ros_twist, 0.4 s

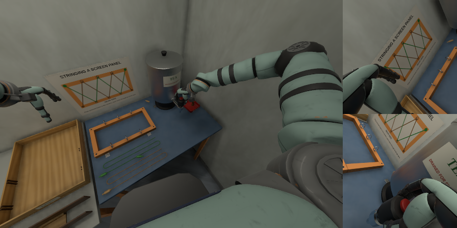R 537 -230 177, 1 -1 -100, 84 54 0, 36, tips 13 12 104, 20 61 105, 5 60 105. L 469 291 356, 0 0 -100, -100 0 0, 81, tips 13 10 103, 18 -89 104, 3 -90 105. Head -17 49. Camera 94 -23 667, 59 -20 -79, -30 -95 2

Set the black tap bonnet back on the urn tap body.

right_twist: {linear: {x: -0.002, y: -0.001, z: -0.024}, angular: {x: -0.01, y: -0.02, z: 0.00}}
right_gripper: {position: 0.021}
right_thumb: {thumb_x: 0.000, thumb_y: 0.000, thumb_z: 0.000}
right_index: {index_x: 0.000, index_y: 0.000, index_z: 0.000}
right_middle: {middle_x: 0.000, middle_y: 0.000, middle_z: 0.000}
left_twist: {linear: {x: 0.000, y: 0.000, z: 0.000}, angular: {x: 0.00, y: 0.00, z: 0.00}}
left_gripper: {position: 0.081}
left_thumb: {thumb_x: 0.000, thumb_y: 0.000, thumb_z: 0.000}
left_index: {index_x: 0.000, index_y: 0.000, index_z: 0.000}
left_middle: {middle_x: 0.000, middle_y: 0.000, middle_z: 0.000}
head: {pan: 0.00, tilt: 0.00}
